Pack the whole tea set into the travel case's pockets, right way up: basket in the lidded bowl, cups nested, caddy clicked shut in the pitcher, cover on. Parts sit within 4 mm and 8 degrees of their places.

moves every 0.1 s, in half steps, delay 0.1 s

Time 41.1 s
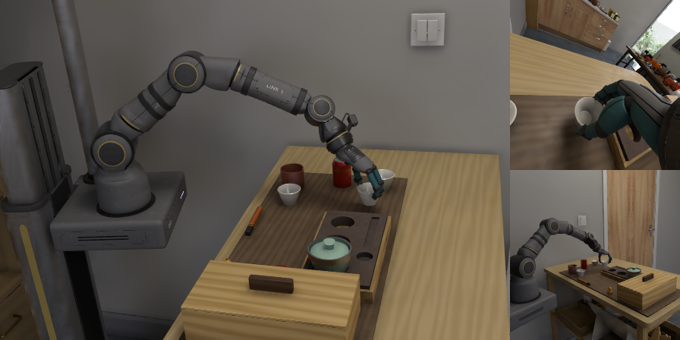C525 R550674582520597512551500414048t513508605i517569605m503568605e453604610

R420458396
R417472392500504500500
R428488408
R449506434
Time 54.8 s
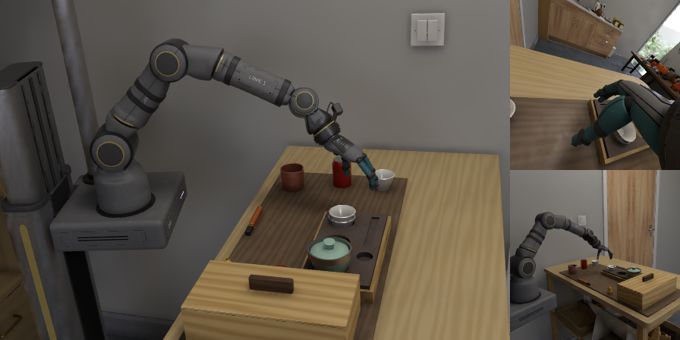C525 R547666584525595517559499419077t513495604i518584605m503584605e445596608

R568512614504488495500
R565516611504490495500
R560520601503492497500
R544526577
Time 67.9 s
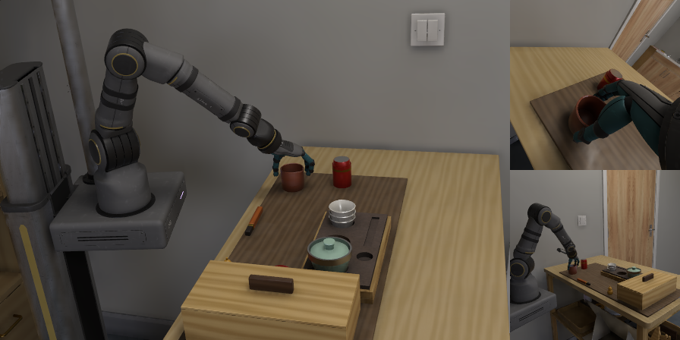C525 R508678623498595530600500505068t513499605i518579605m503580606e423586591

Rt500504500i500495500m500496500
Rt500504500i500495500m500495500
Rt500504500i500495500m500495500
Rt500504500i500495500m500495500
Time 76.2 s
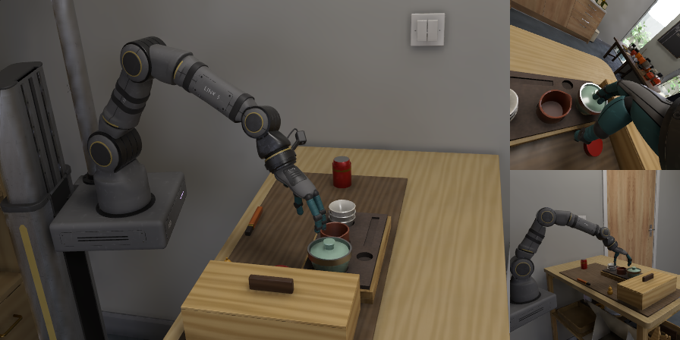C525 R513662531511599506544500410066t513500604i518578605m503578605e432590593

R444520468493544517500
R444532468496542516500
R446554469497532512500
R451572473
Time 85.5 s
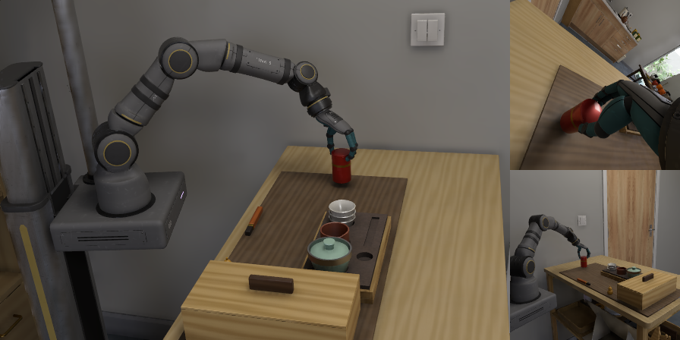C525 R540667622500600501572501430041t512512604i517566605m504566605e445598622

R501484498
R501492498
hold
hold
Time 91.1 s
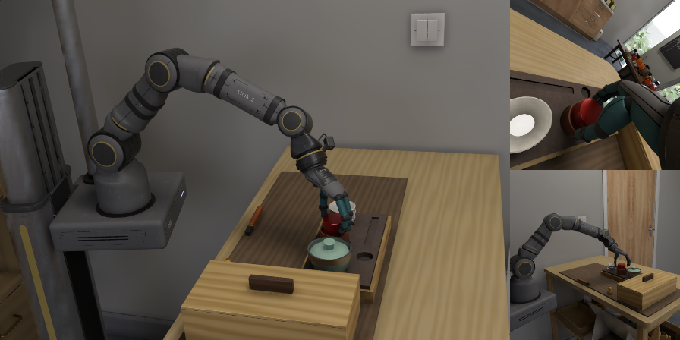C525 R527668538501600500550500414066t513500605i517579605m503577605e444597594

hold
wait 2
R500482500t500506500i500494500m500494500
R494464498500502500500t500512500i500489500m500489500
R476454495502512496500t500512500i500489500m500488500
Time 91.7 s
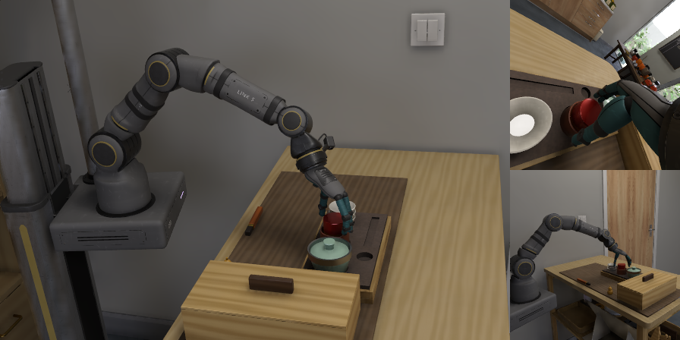C525 R527667538501600500550500414074t513496605i517582606m503582605e444597594

R450456490506524492500t500511500i500489500m500488500
R417472485507534488500t500504500i500498500m500498500
R392490479507540483500t500513499i500492499m500495499
R382506477507542483500t500503500i500497500m500498500
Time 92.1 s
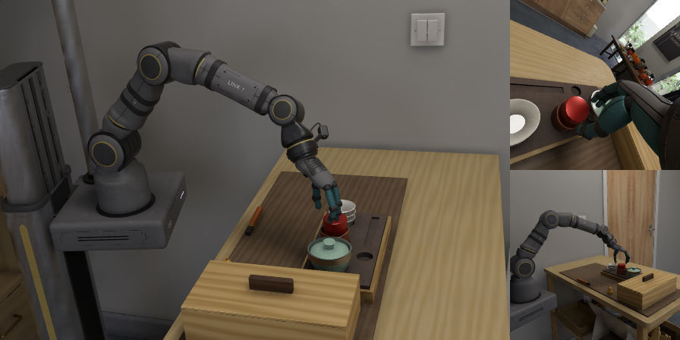C525 R521661537505600502541500409048t513509605i517570606m504569605e439593596

R380514476505542483500t500509499i500494499m500495499
R382520477505544483500t500497500i500501500m500499500
R381520479505544483500i500501500
R377522479502542484500
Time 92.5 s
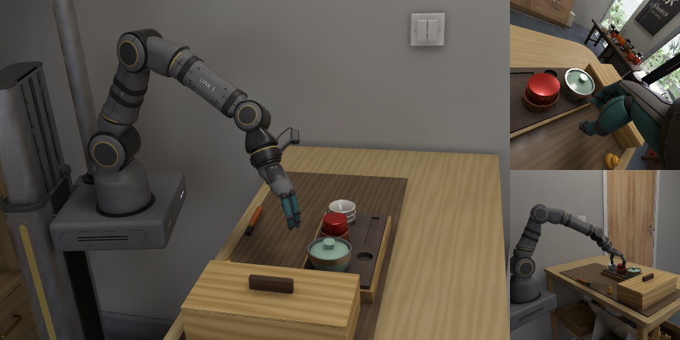C525 R502662533516599502519499402037t513516604i517565605m504566605e428586600

R373524478502538486500
R375530477501530487500
R384534478501524492500
R411536485
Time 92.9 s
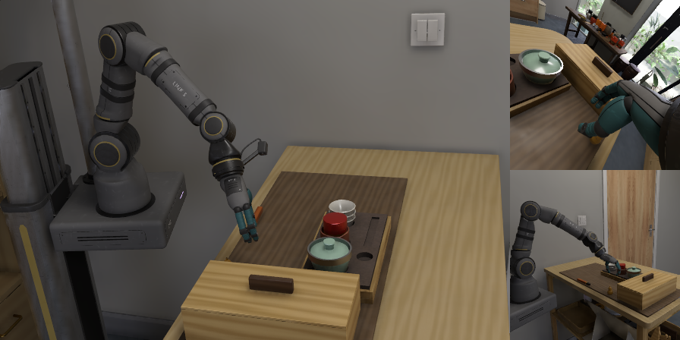C525 R482666529525597499497500400042t513512604i517567605m504566605e418582602

R443534492501508498500
R470526494
R486518497
hold
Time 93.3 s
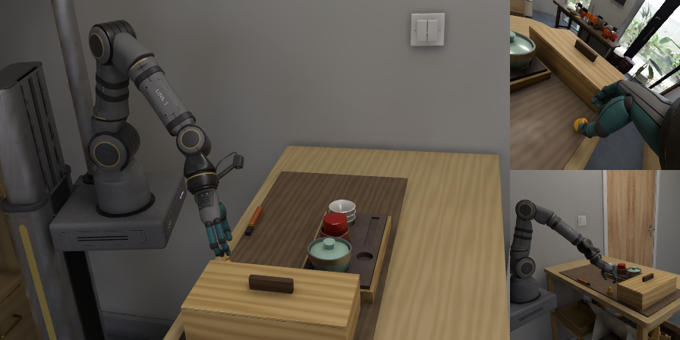C525 R470671527527596498491500400042t513512604i517567605m504566605e414581602

hold
hold
hold
hold
R501512498
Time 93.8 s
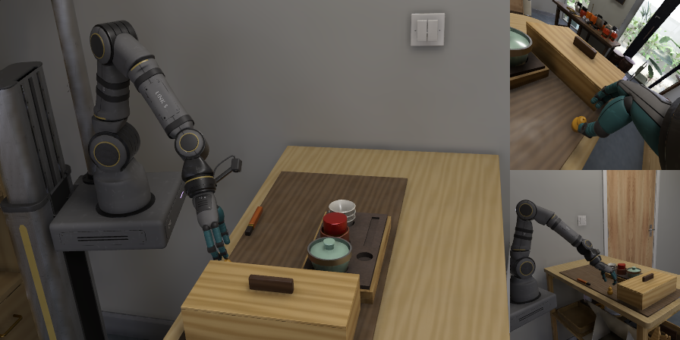C525 R470672527527596498491500400042t513512604i517567605m504566605e415581602

R502524496
R502536496
R503540497
R501540498
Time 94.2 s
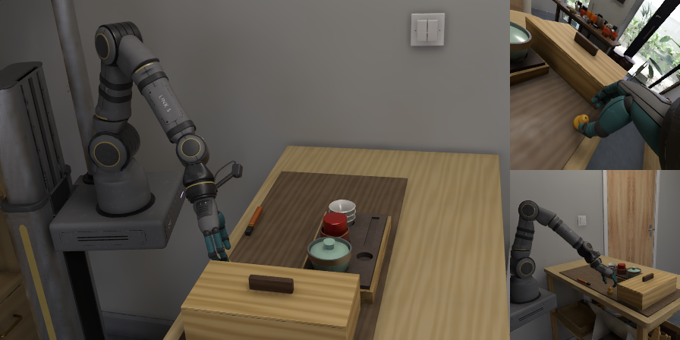C525 R470676527527596498491500400042t513512604i517567605m504566605e417582601

R500534500
R500524500
hold
hold
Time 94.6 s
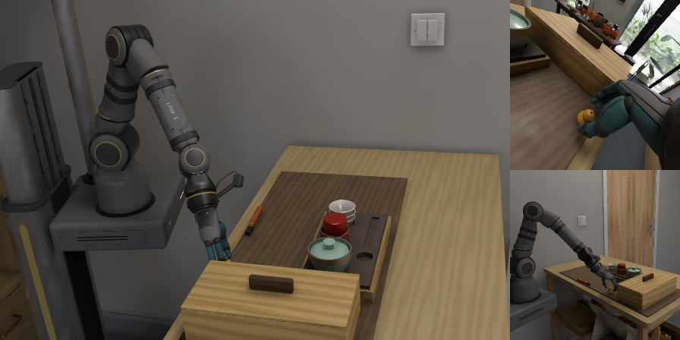C525 R470681527527596498491500400042t513512604i517567605m504566605e423584601

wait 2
Rt500503500i500497500m500498500
Rt500505500i500495500m500496500
Rm500496500
Rt500504500i500495500m500496500
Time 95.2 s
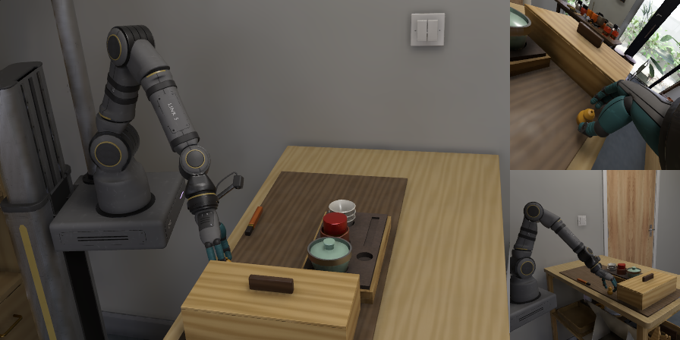C525 R470681527527596498491500400038t513514604i517564605m504565605e424584601

Rt500504500i500495500m500496500
Ri500495500m500496500
Rt500504500i500495500m500496500
Rt499504500i500495500m500496500
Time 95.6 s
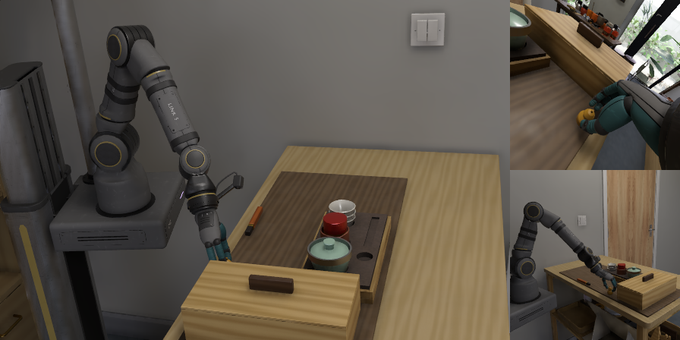C525 R470681527527596498491500400028t513518604i517558605m504560605e424584601

Rt499504500i500495500m500496500
Rt500504500i500495500m500496500
Rt500504500i500495500m500496500
Rt500502500i500495500m500496500
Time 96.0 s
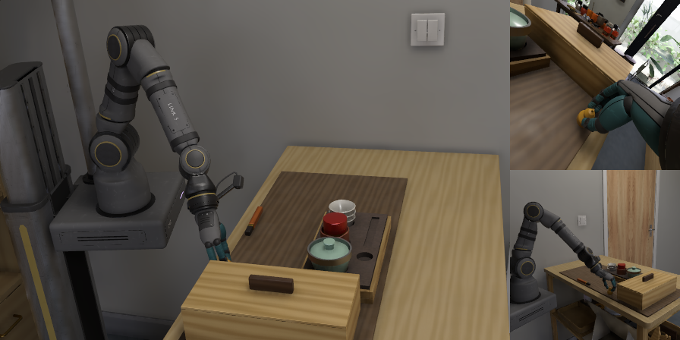C525 R470681527527596498491500400019t513522604i517552605m504555605e424584601

Rt500499500i501500500m500496501
Rm500496501
Ri500501499m500495500
Rm500494500
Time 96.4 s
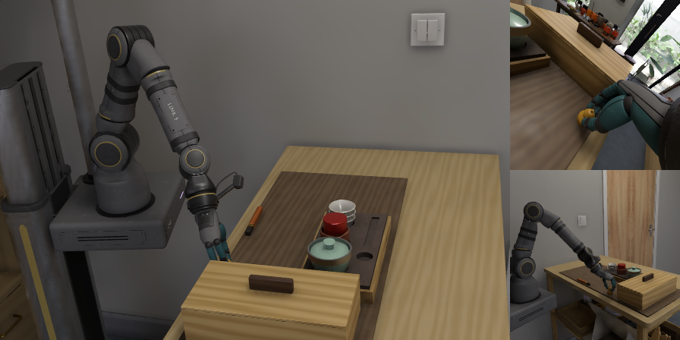C525 R470681527527596498491500400017t512522605i518551606m504550606e424584601

Rm500494500
Rt500505499i500498500m500499499
R502496501t500508499i500497500
R503480499
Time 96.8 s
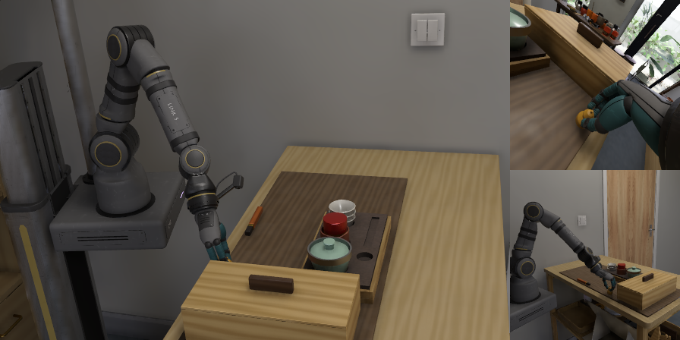C525 R470681526527596498491500400016t513521605i518551605m504546606e424584601

R507458499500498500500i500497499m500498499
R528432496500494500500i500496499m500496499
R554414496500486500500
R587416495500482500500
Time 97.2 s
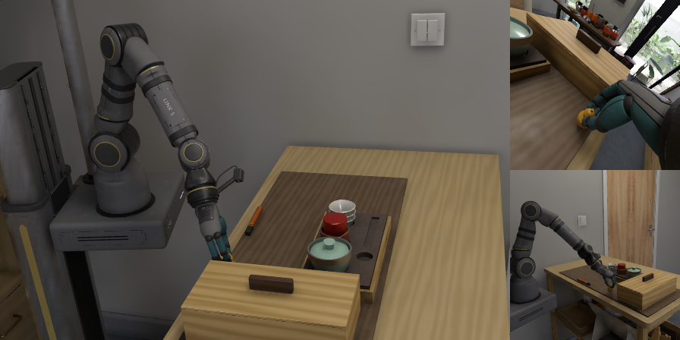C525 R471676526527596498492500400014t513523605i518551605m503548606e419583601

R614428495500478500500
R632446494500476500500
R641458493500474500500t501507498i499496498m500497498
R644466492500474500500t501508498i499495498
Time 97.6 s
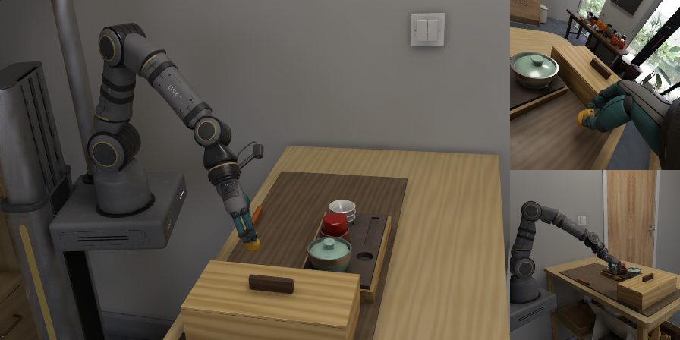C525 R487664525527596501502500400013t512523605i518551605m503547606e421583600

R644468492501474498500
R646468493501474498500
R644470492501474498500
R644480492501476498500
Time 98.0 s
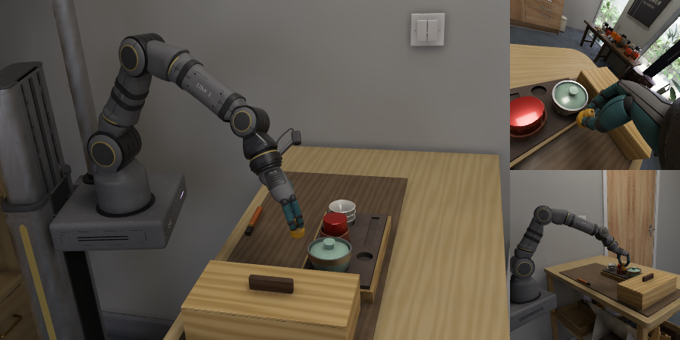C525 R510658524526596505517500401013t513523605i517550605m503547605e432589594

R639498493501478498500
R622534494499482497500
R593568495
R559578498498494499500
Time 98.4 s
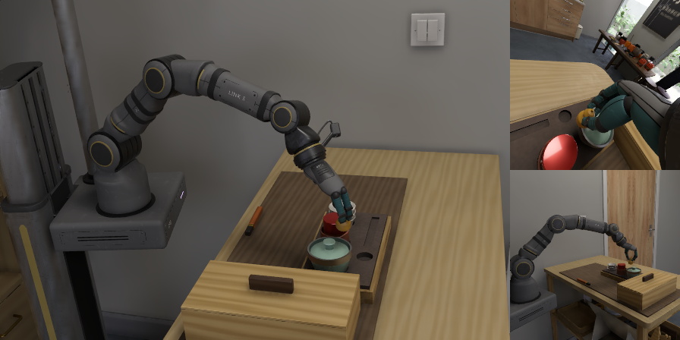C525 R532657524525596509529501404013t513523605i517550605m503547605e445601587

R531568498
R512544498t500508498
R503526499t499506498i500497499
R500514500
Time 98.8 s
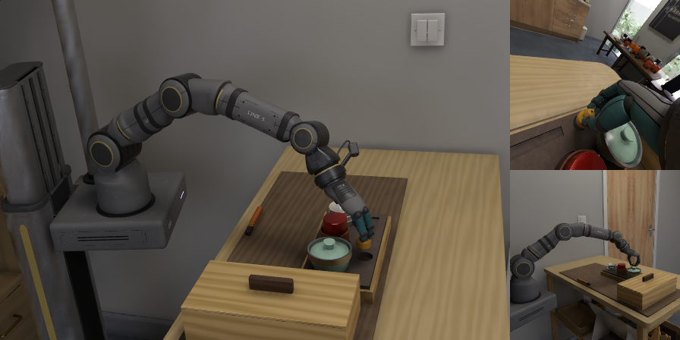C525 R539668523525596509531501405013t513523605i517550605m503547605e451610584

hold
Rt500506499m501498499
hold
hold
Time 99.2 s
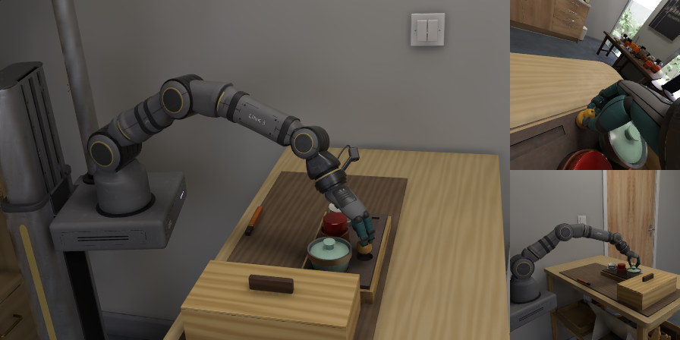C525 R539670523525596509531500405013t512523604i518550605m503547605e452610585

R500510496496502498500
R499520493493502495500
R499530493
R500528496
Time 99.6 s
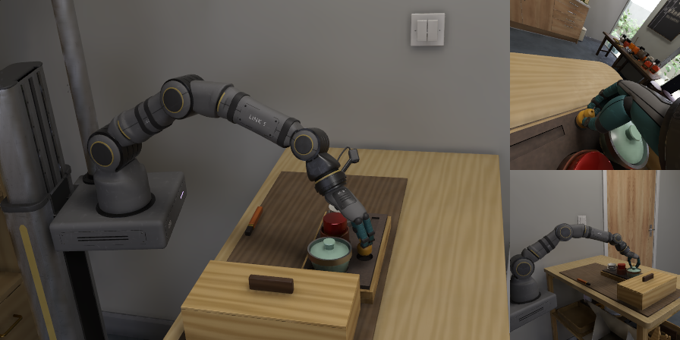C525 R539672523526596507531499405014t512523605i518550605m504548606e452610585

R501522498498500499500
R500512500
hold
hold
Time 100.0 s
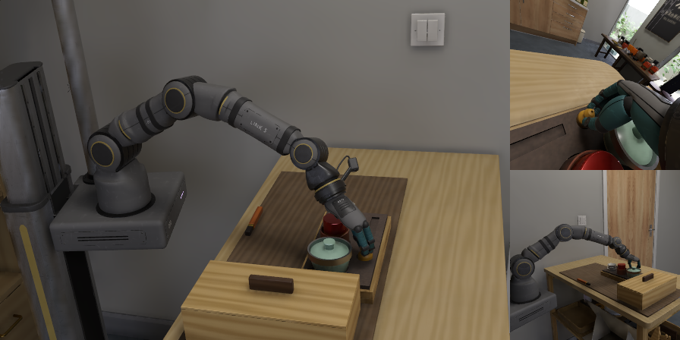C525 R540675522528596506531497405014t512523605i518550605m504548606e453611585

hold
Rt501505499i500498499
Rt500502500i500499500m500499500
Rt500499500i500501500m500501500
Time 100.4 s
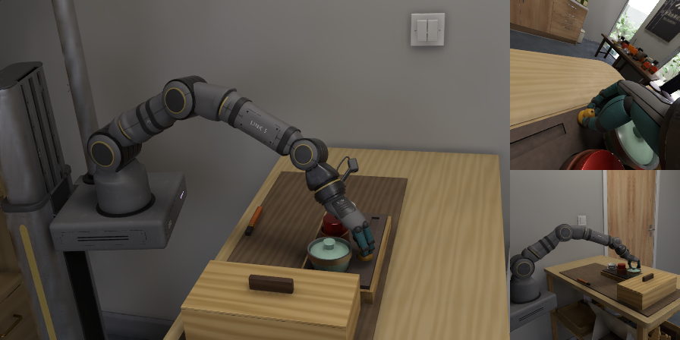C525 R539675522527596505531497405014t512523605i518551605m504548606e453611586

Rt500499500i500501500m500502500
Rt500498500i500502500m500502500
Rt500497500i500503500m500503500
Rt500495500i500506500m500507500
Rt500493500i500509500m500513500
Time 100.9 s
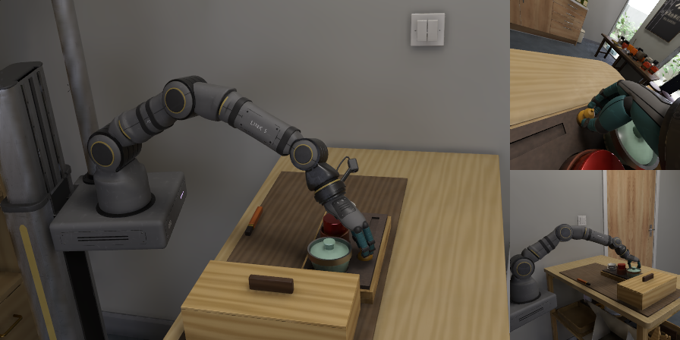C525 R539676522527596505531497405020t512520605i518554605m504551606e453611586

Rt500496499
Ri500505500
Rt501500500
hold
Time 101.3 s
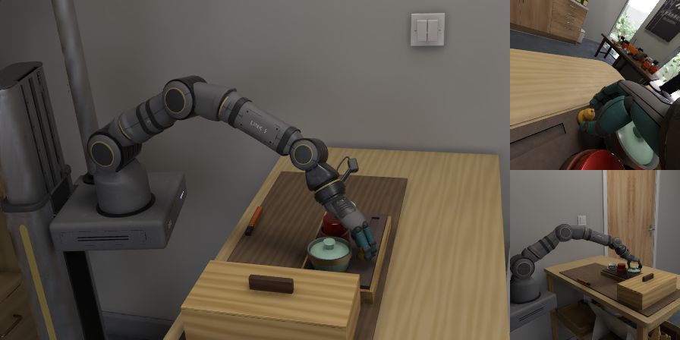C525 R539676522527596505531497405035t512515604i518562605m504563606e453611586

Rm500500499
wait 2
R500480500t500503500i500499500m500499500
R499456502500498500500t500507499i500496500m500498500
R493424506499492502500t500502500i500499500m499500500
R483404515498484504500t500499500m500499500
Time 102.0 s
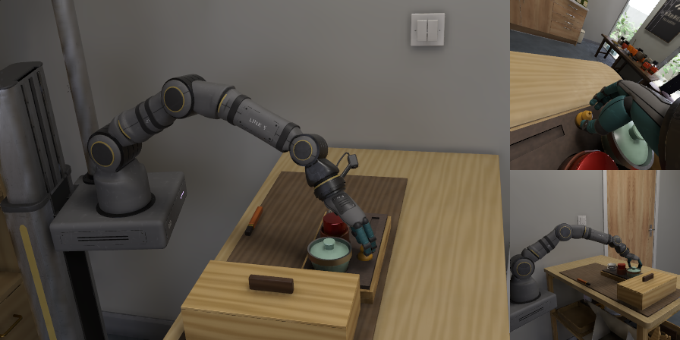C525 R539672522527596506531497405029t513519604i518560605m504562605e452610586

R466410531499472508500
R450428547498462510500
R435460564495456511500
R424484575495454513500
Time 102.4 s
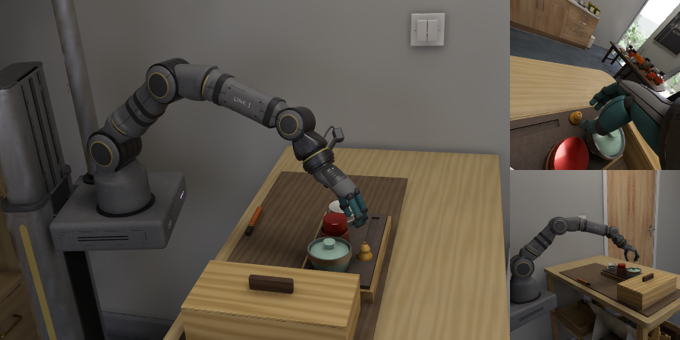C525 R534659527523597508545497411031t513517604i518561605m504561605e445601587

R414506582495452513500
R412516583495452513500
R412522583493452512500
R414522583493452512500
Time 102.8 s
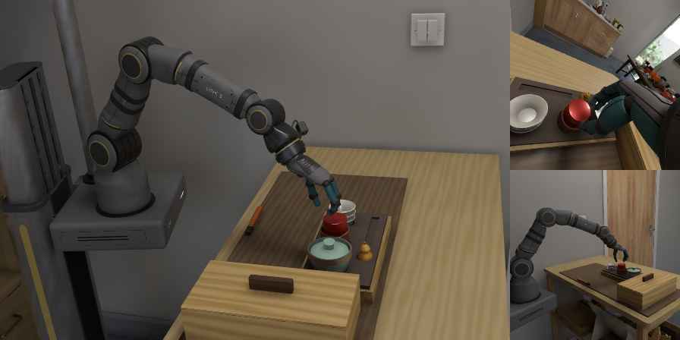C525 R520659540514599509567497426032t513517604i518561605m504561605e432590591

R413524585491452511500
R410524586491452511500
R407526589490452509500
R406526591490454509500
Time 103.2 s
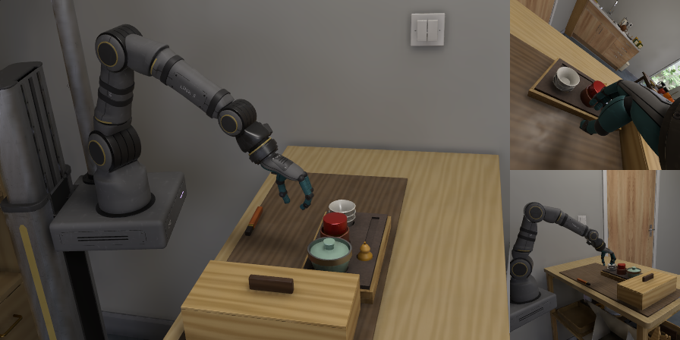C525 R506663554506600506584498446032t513517604i518561605m504561605e419583596

R403530594490456509500
R404536592492460508500
R409552586493468506500
R420564573497478503500
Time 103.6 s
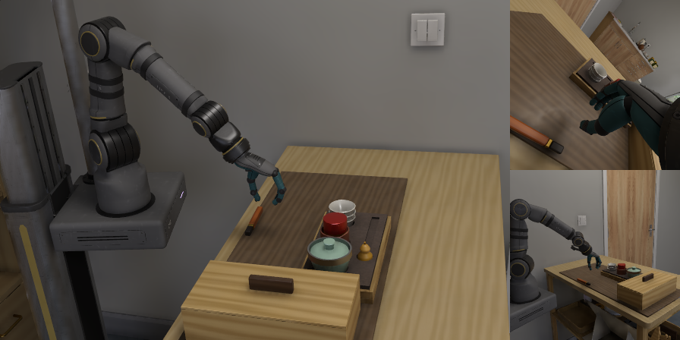C525 R490667568502600501595499467032t513517604i518561605m504561605e408580606

R445566551
R469558528501494503500
R487542512
R495528502
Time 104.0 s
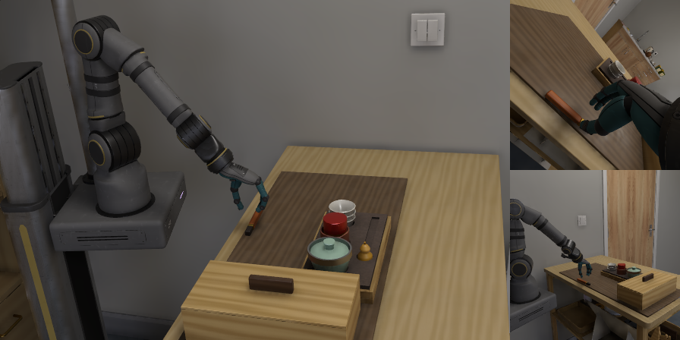C525 R481677577501600500597499475032t513517604i518561605m504561605e403580611

hold
hold
hold
hold
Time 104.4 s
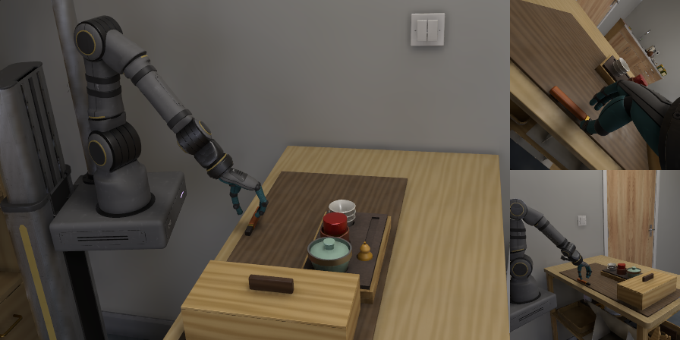C525 R481680577500600500597500475032t513517604i518561605m504561605e405580609

hold
R504512500
R509526499500498500500
R510536497
R506538496
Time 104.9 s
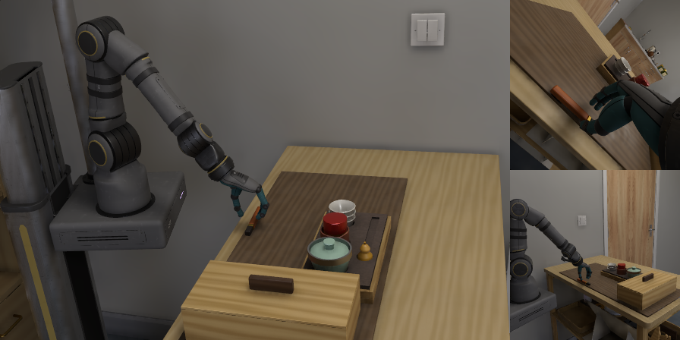C525 R482682577500600501597500475032t513517604i518561605m504561605e406580608

R503528497
R501516498
hold
hold
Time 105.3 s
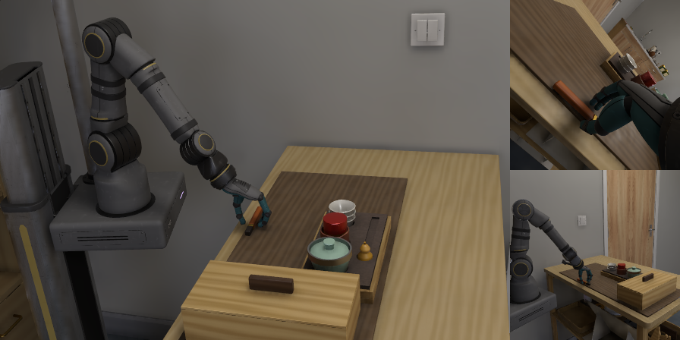C525 R482686576500600500597500476032t513517604i518561605m504561605e410580604

hold
hold
Rt500505500i500495500m500496500
hold
Rm500496500
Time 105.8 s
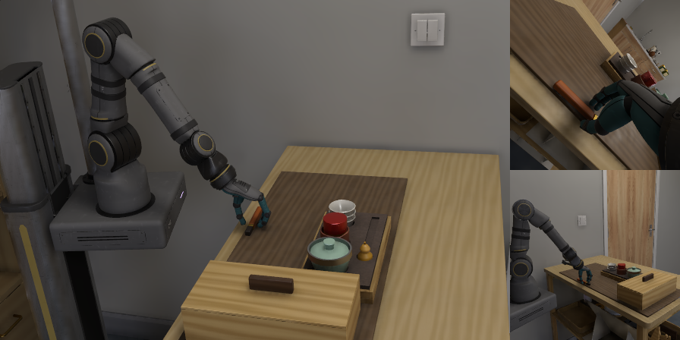C525 R482686576500600500597500476028t513519604i518559605m504559605e411581604

Rt500504500i500495500m500496500
Rt500504500m500496500
Rt500504500i500495500m500496500
Rt500504500i500495500m500496500
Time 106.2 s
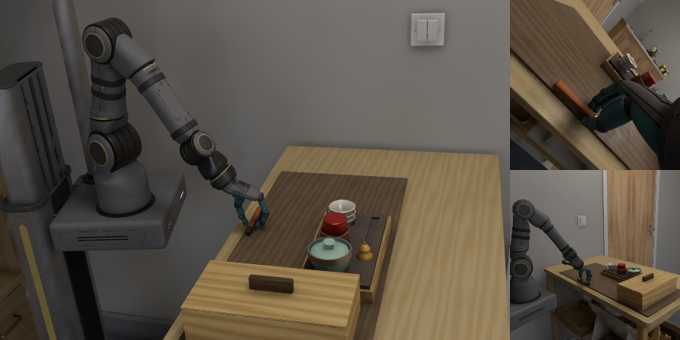C525 R482686576500600500597500476017t513524604i518554605m504554605e410581604

Rt500504500i500495500m500496500
Rt500504500i500495500m500496500
Rt500499500i499500500m500496500
Rt500503499i500498499m499500500
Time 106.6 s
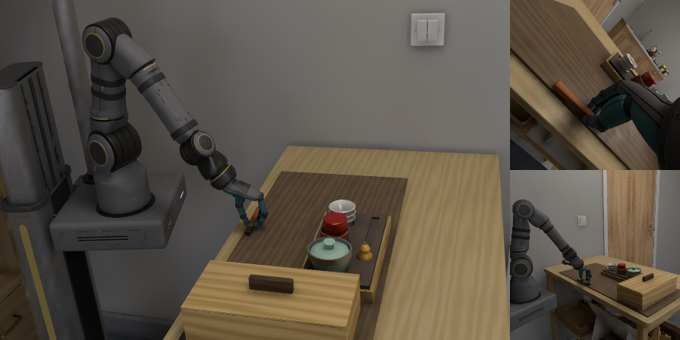C525 R482686576500600500597500476012t513526605i518550606m504551605e410580604

Rt500507498i500495498m500500499
Rt501512497i500493498m500499499
Rt501513496i499492497m500497498
R503490499t501511497
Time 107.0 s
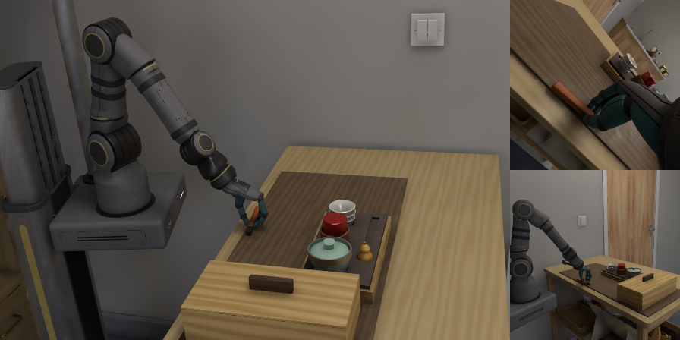C525 R482686576500600500597500476010t513528604i518550606m504551605e410581604

R503474499
R513454495
R528436485
R545426475500502500500
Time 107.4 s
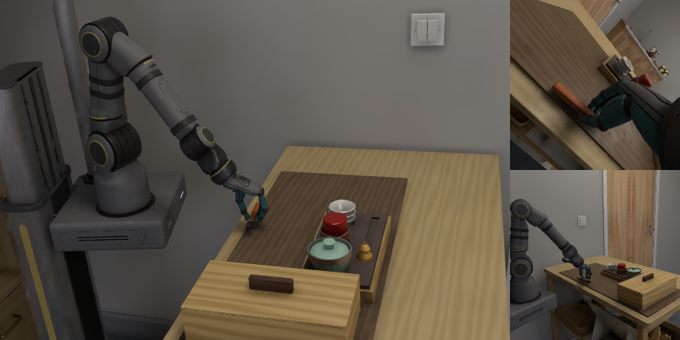C525 R483682576500600501597500476010t512528605i517549605m503550604e408580606

R566428460
R585434451499504502500
R602446442
R611454440500504500500
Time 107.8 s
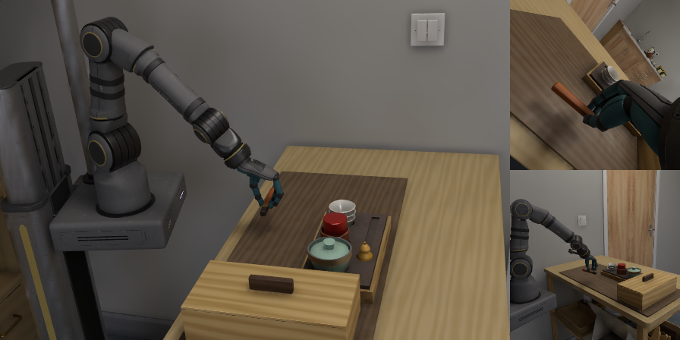C525 R494671571500600501597500475010t512528605i517549605m503550604e409580605

R614458439501504498500e569524438
R614460439501504498500
R614460439501504498500
R614460439501504498500
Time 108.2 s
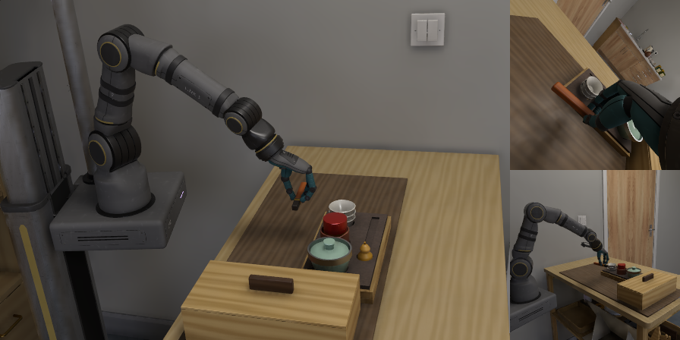C525 R512664561500600501596501473010t512527605i517549605m503550604e420584596

R616462440501504498500
R616466440
R616480440
R610504444501502498500
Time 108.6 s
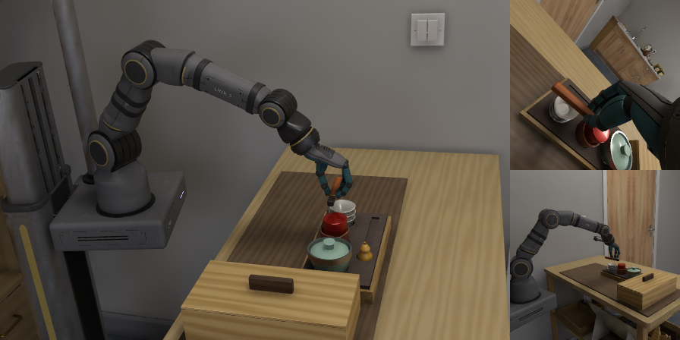C525 R530658551500600502596501471010t512527605i517549605m503550604e433592588

R591542453
R566568467
R538570481
R519556491
